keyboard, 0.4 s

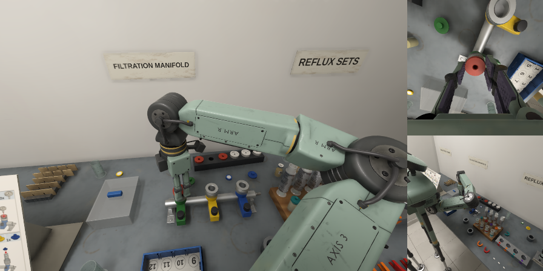R -73 389 305, 0 100 0, 49 0 -87, 38. Base. Camera 1354, 0 55 83, 100 0 0

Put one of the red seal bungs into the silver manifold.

> f1 z11
